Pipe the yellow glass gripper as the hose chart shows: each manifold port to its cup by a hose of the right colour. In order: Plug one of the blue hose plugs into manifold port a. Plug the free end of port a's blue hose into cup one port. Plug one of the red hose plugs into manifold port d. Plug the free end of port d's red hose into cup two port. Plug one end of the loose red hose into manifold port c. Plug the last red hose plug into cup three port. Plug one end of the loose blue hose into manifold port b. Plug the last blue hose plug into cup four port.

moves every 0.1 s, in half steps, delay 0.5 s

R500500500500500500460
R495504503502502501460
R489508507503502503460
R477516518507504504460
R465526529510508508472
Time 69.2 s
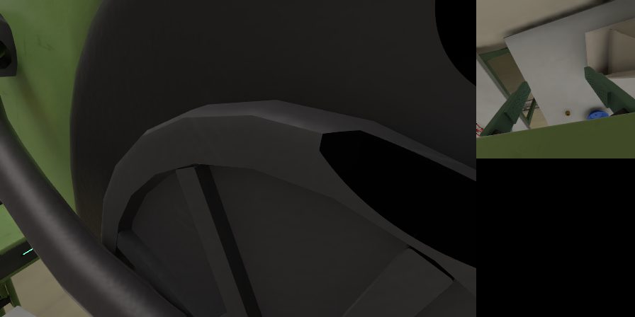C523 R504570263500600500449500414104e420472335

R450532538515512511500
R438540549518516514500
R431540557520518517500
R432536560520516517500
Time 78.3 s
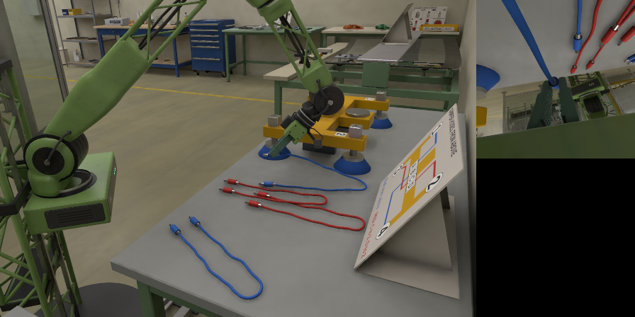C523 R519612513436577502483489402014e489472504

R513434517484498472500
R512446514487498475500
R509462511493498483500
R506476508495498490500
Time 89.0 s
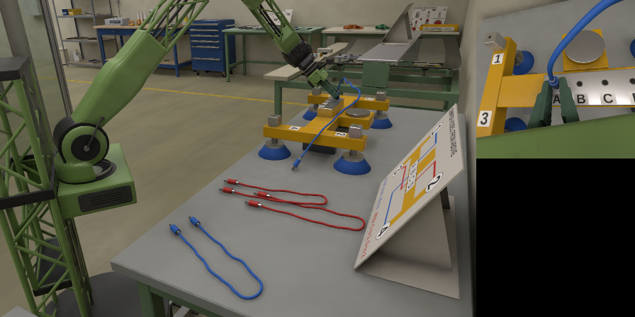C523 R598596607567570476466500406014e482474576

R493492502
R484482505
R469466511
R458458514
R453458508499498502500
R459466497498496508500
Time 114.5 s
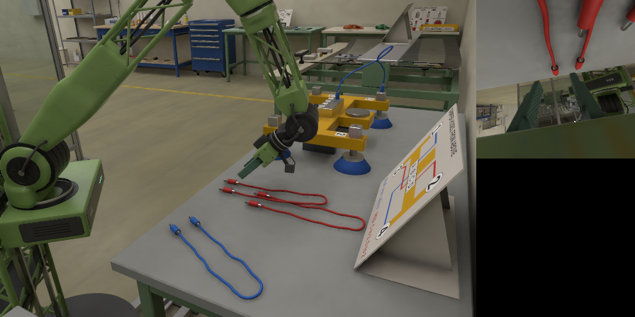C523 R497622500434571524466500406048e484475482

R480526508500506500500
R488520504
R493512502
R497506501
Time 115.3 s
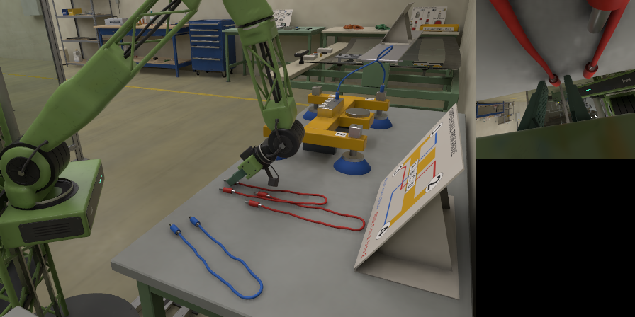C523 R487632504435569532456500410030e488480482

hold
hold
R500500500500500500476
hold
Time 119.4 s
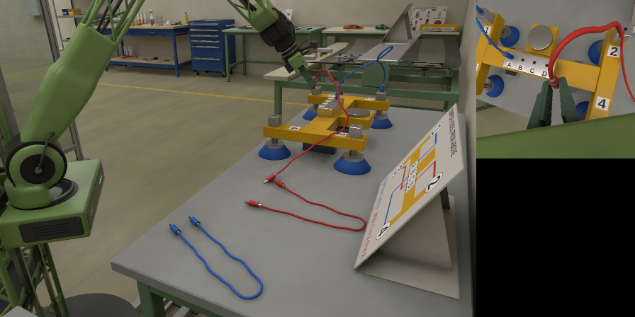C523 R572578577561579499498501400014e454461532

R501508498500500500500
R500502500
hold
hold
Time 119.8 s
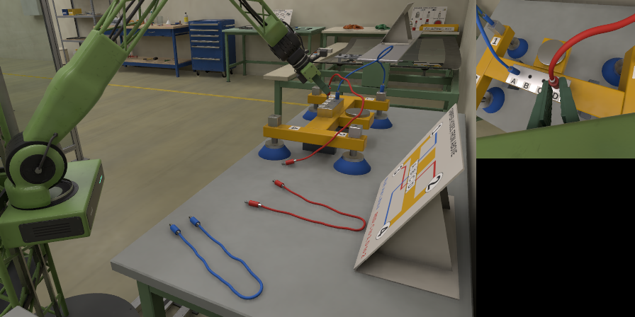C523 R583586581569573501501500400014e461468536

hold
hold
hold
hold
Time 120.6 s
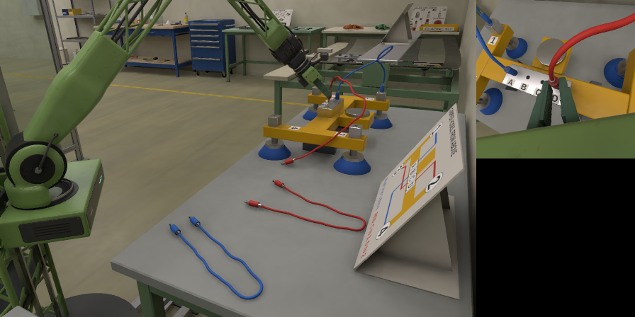C523 R583587581569573501502500400014e462469536

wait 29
R500510500499500497500
R502518501499502496500
R502518501501502496500
R500514500
R500512500
R500514500
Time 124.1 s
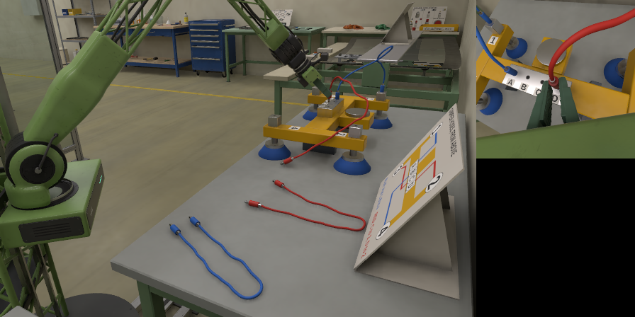C523 R583588581569572501501500400014e462469536

R500516500
R500518500
R501524498
R501526498
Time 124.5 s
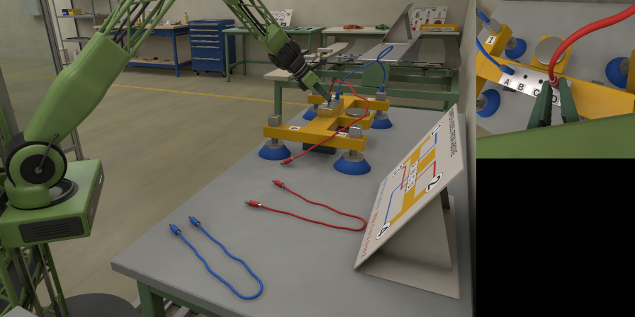C523 R584591581571571500501500400014e463471537

R501526498
R501530498
hold
hold
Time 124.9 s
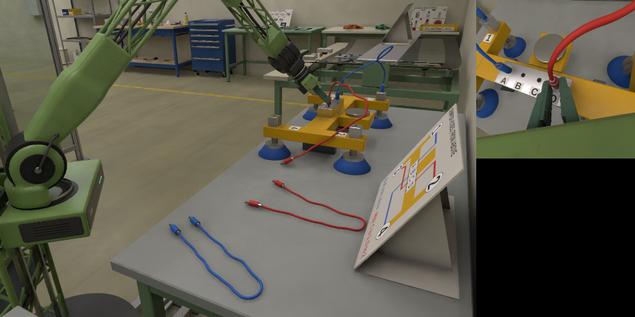C523 R583594581571571501501500400014e464472538

R501514498
R501508498
R501502498
R501498498
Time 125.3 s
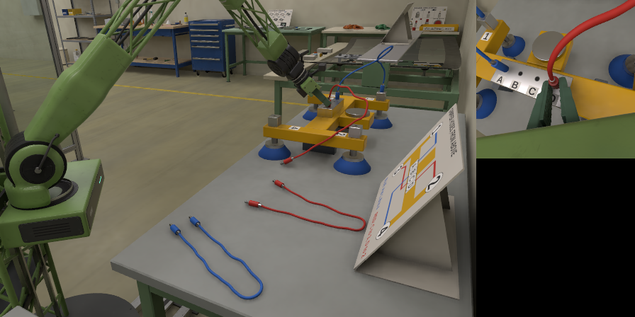C523 R584596581572570501501500400014e465473539

hold
hold
R501498498500500500514
hold
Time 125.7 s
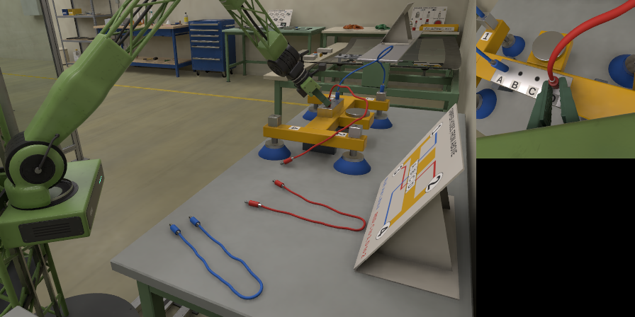C523 R584596581571570501501500400014e465473538

hold
hold
hold
hold
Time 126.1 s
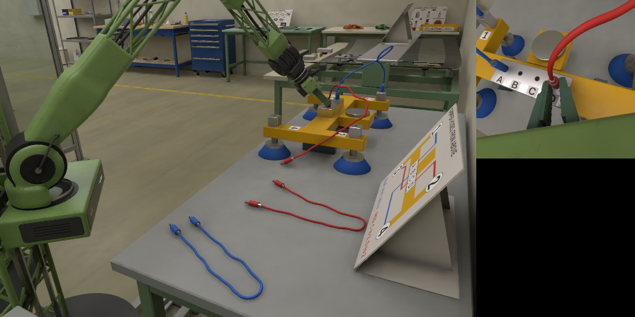C523 R583596581570571501501500400014e465473538

hold
hold
R499498502
hold
hold
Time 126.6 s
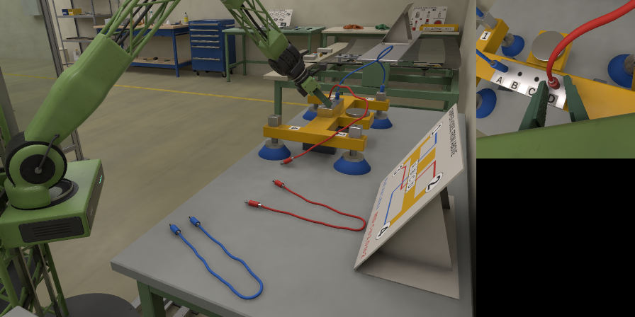C523 R584596581570571501501500400028e465473538

hold
R492492499
R481482500
R464466501
R454456498
R455452489497500501500
R461462479492500504500
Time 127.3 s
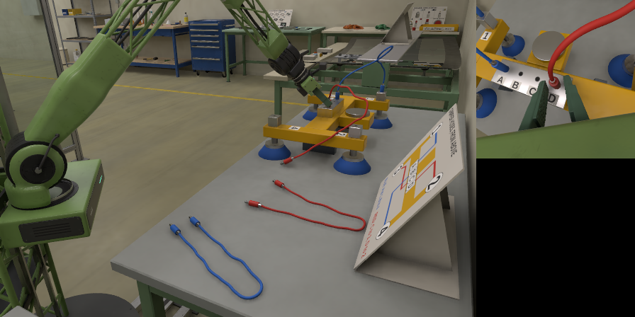C523 R583595581570571501501500400028e464472538

R470474463484500510500
R478484446479500514536
R481494435475500519500
R478502432475498525500
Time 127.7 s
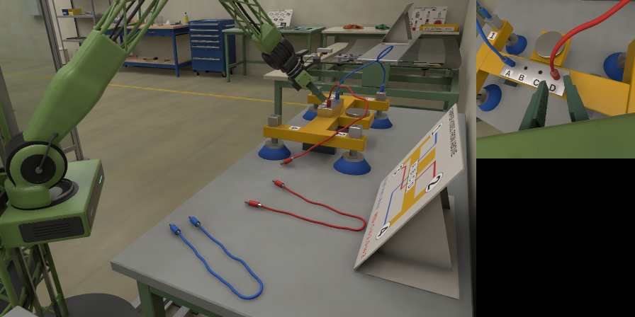C523 R575587581571571501501500400028e456464535

R476506431478498529500
R476510431481496532500
R476512438487494534500
R477512442493492535500
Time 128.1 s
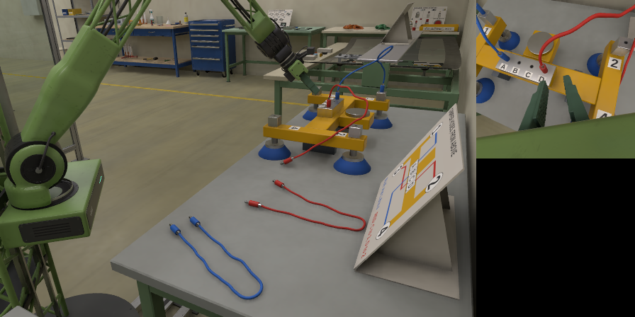C523 R569581571565576491502487401033e452459531

R475512448497488535500
R476514450501488534500
R476514452505488535500
R474518456510486535500
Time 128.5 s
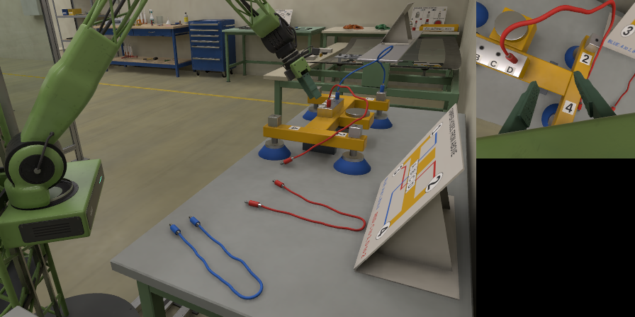C523 R564583556548586481509473404064e453458525

R473520455515486532500
R471520453517488531500
R472522451520488528500
R473522449523488526500
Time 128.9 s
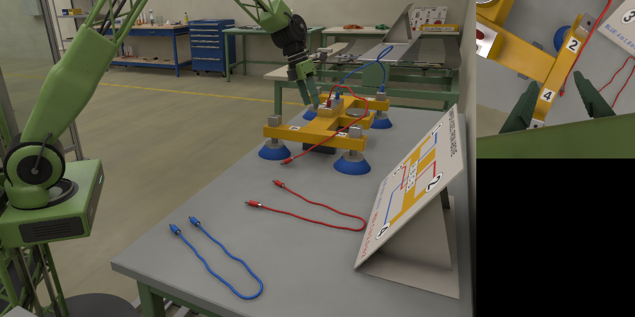C523 R558586545526595483524477406064e456458518

R473524449525490525500
R474526451527490521500
R474532458528490518500
R475538467529492514500
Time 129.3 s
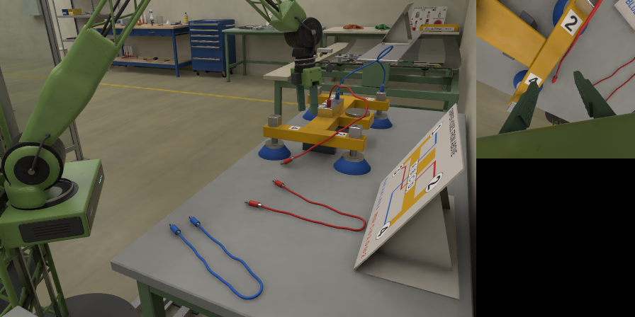C523 R552590535503600496538495408064e461459508

R480550483524496510500
R482552496517498506500
R486544504
R492528504
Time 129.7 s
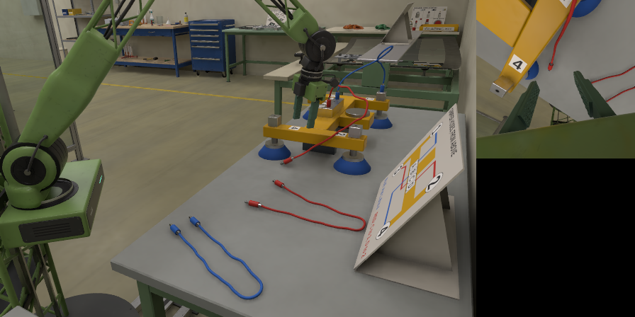C523 R546595524486598515545520413064e467461496

R495514503
hold
hold
hold
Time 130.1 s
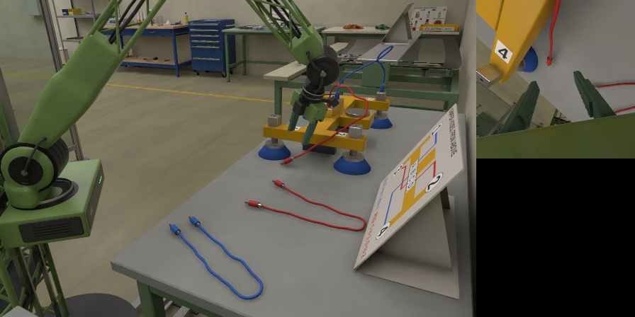C523 R541606521479593530546536419064e473466492

R499504502502500501467
R497506503503500503500
R494512504504504506500
R493518508508506507500
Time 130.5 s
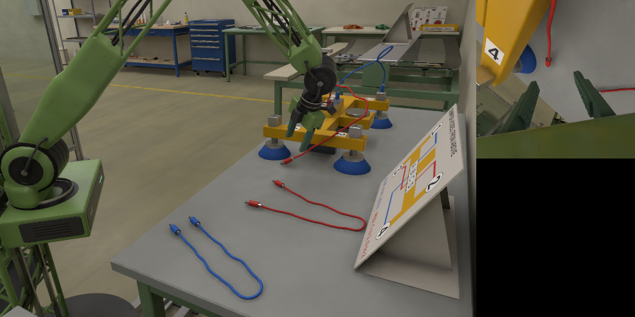C523 R541609522479593530546536419064e474467492

R491526514512508508500
R490532518513510511500
R489538522517512514500
R489546528518512514500
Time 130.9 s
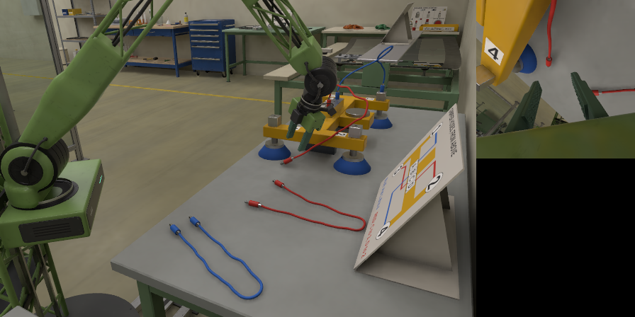C523 R540610522478592531545538419048e475467492

R489548532517512514500
R489548532513510511500
R493542527509508505500
R497532522505504504500
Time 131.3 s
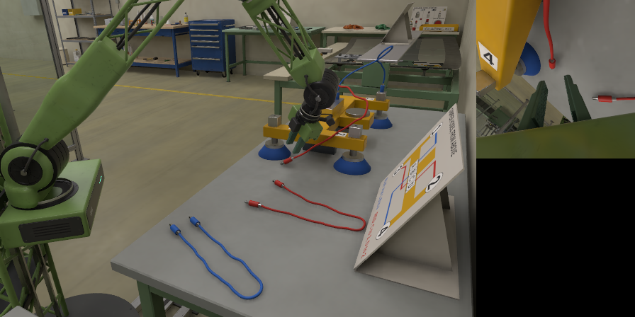C523 R538617526473586543534550421031e482474491

R497518516
R499514508
R499504504
hold
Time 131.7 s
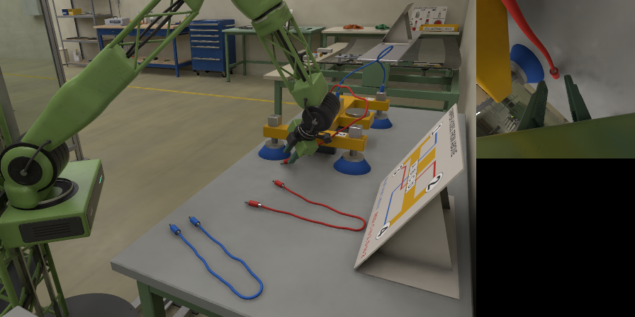C523 R536627532470579553524560424031e488481491

hold
R499504502500500500469
hold
hold
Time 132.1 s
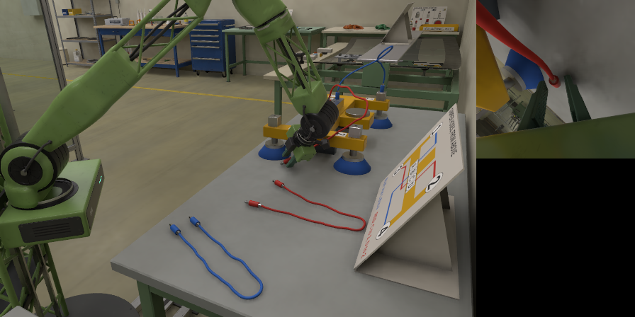C523 R535630535470578554523561424031e491484493

hold
hold
hold
hold
hold
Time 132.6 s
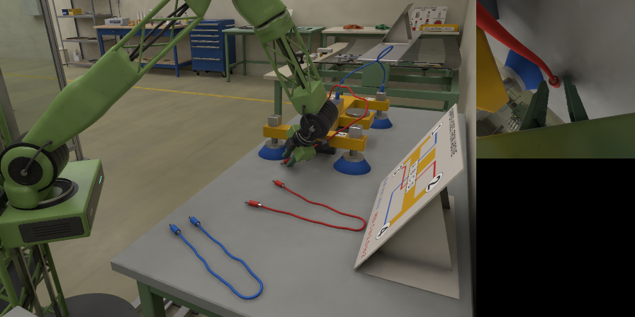C523 R535631535470579554523561424016e491485493

R500488500
R502474501501500498500
R507450498499500496500
R515432494499500491500
R527414490500498481500
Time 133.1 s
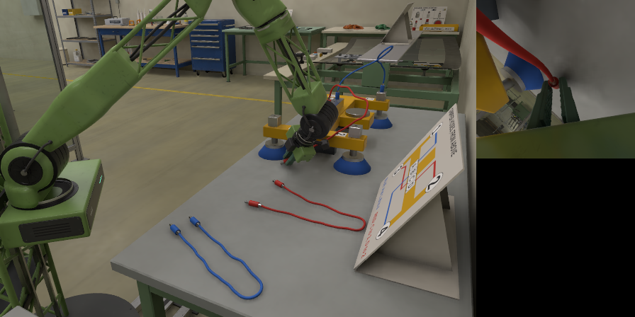C523 R535631535470579554523561424015e491485493

R537408483500498473500
R543412478500498468500
R547418478499498466500
R550426476497498465500
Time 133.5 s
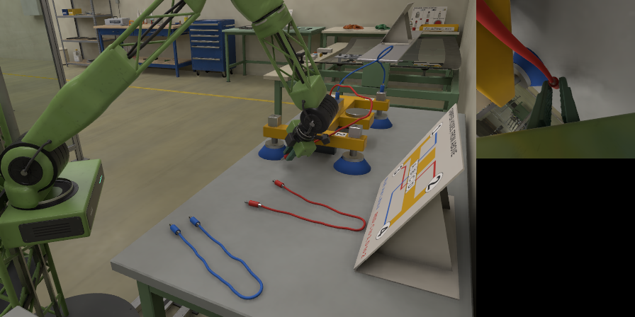C523 R536625535471579554524561424015e488480493

R550432474495500463500
R554438478495500463500
R555440480497498463500
R560446484497498463500
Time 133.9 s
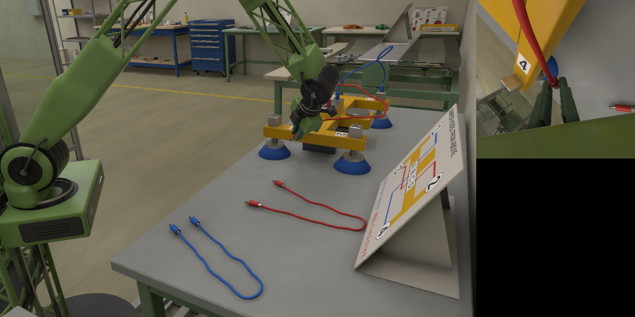C523 R545603531488584553538554425015e472465489

R564452490495498463500
R573462496495500463500
R579474503497500463500
R584492507495500463500
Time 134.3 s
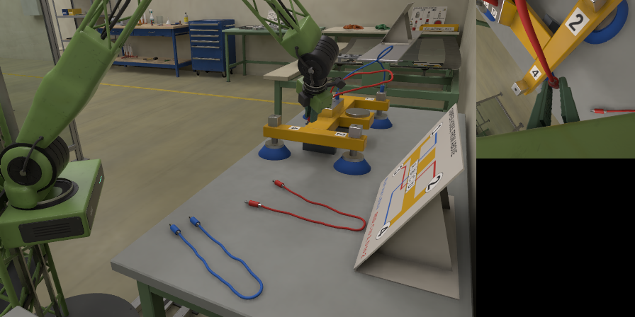C523 R556588526511585551552539424015e463457486

R585510509494500467500
R571532508495500475500
R553548507495502482500
R530544506
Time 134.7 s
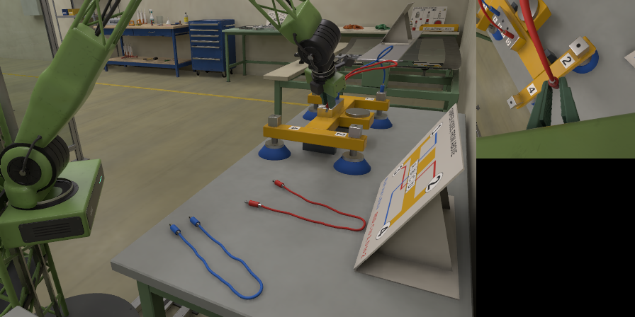C523 R572578524533581549561521424015e461455486

R513530506
R503516503
hold
R500502500
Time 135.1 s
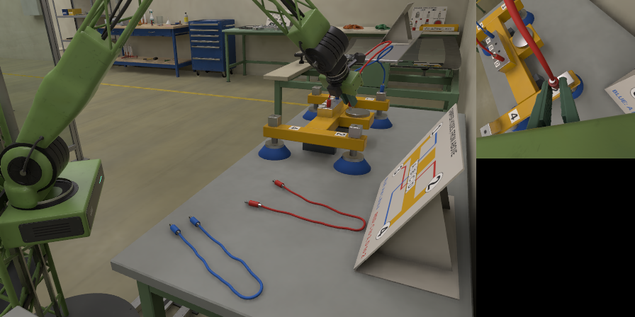C523 R588582526550574546564504424015e470462488

hold
hold
R500498500499500497500
hold
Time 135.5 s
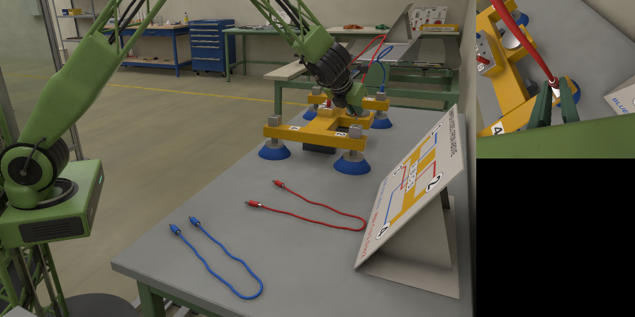C523 R591588526552573545564502423015e472465489

R499500502500500500500
hold
R500500500
hold
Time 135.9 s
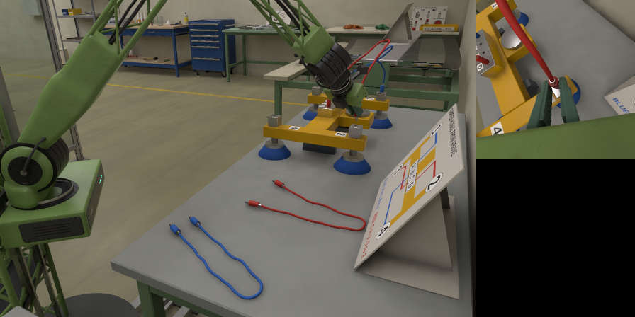C523 R591588526552573545564502423015e472465489

hold
hold
hold
R500508500
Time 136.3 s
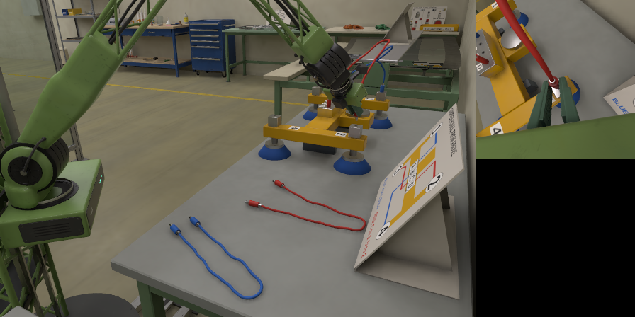C523 R591588527553572545564501423015e472465489

R502518501497498501500
R502520501
R500514500
R498512499
R500514500
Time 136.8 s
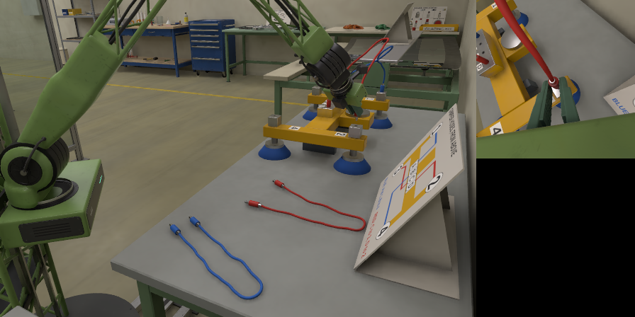C523 R591588526553572545564501423015e473465489

R500516500
R500518500
R500522500
R500526500
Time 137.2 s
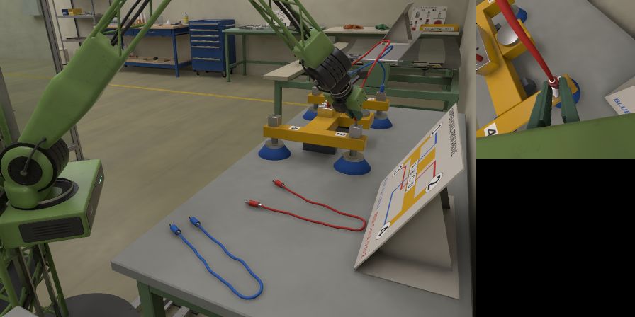C523 R591592526552573544565501424015e474466489

R500526500
R500530500
hold
R500520500
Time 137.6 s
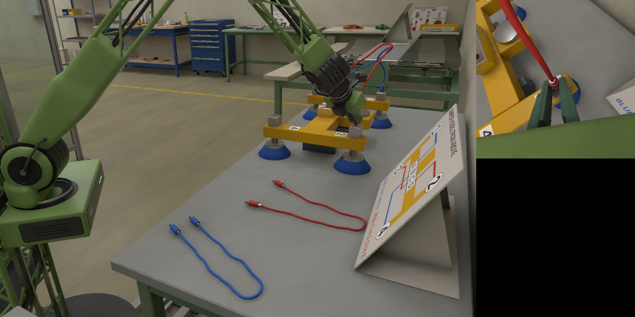C523 R591595526552573545565500424015e476468489

R500514500
R500508500
R500502500
R500498500
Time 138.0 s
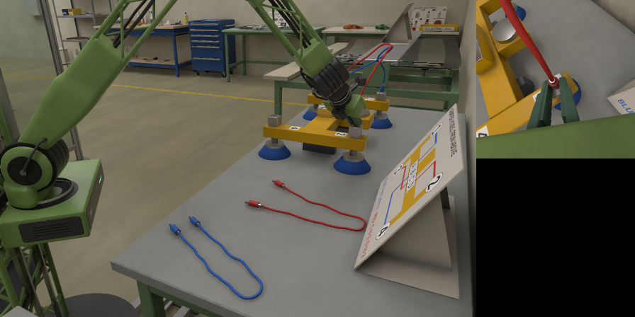C523 R591596527553572545565500424014e477469489

hold
hold
hold
hold
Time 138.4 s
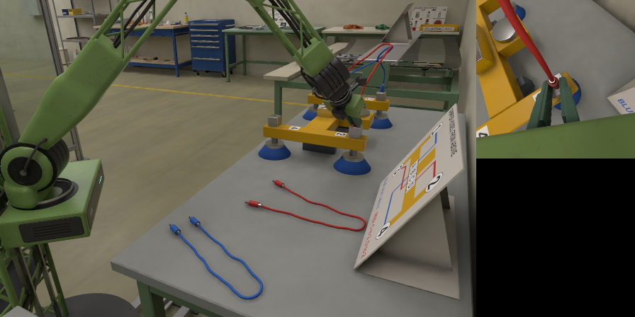C523 R591596527552573545565501424015e477469489

hold
R500498500500500500513
hold
hold
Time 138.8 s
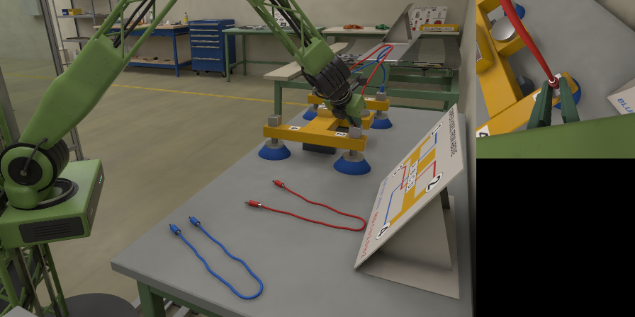C523 R591596527552573544565501424015e477469490

hold
hold
hold
R494492494
R487482487
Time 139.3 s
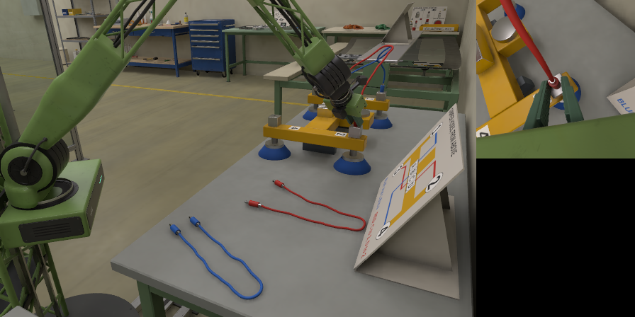C523 R591596527552573544565501424027e477468490

R475464479
R467456472
R464456469501502503500
R465468472504504508500
R464482476505508516500
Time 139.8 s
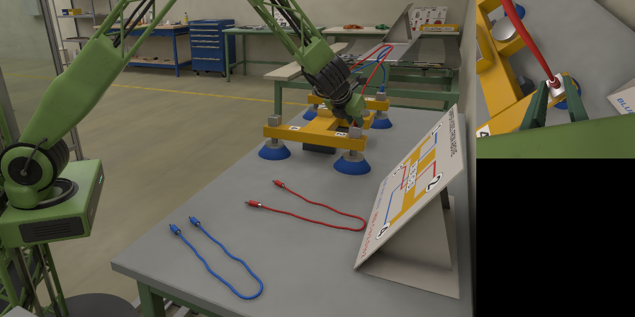C523 R590595526552573544565501424028e475467489

R459492476507512523522
R457502476508516526500
R457508471508518528500
R459510472507518530500
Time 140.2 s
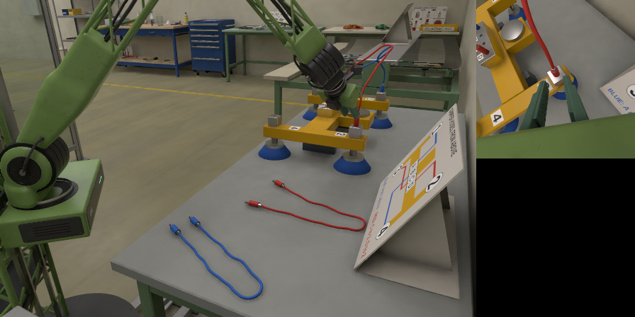C523 R583586520551574544564502423028e466459485

R461512470505520529500
R463514473505520529500
R464516474505520529500
R466518474503520528500
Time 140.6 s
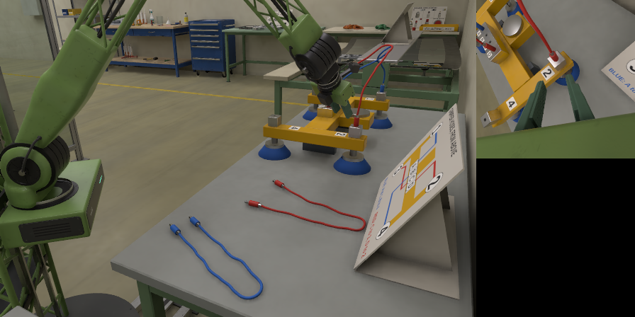C523 R574584514543579544554517417049e462456482

R466518476503520528500
R469520479505522529500
R471522480505522529500
R470522482505522529500
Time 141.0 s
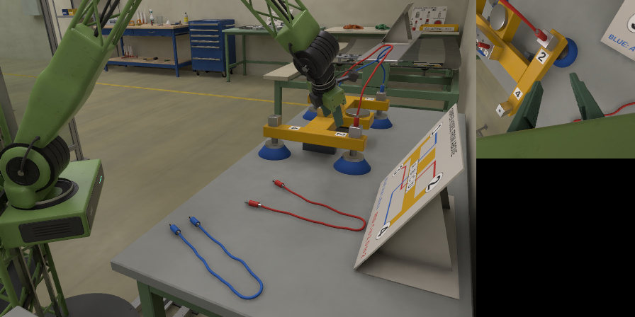C523 R566587509533585542538530412050e461455480

R470520482505520529500
R471520484506520527500
R471520486504522527500
R473520487503522528500
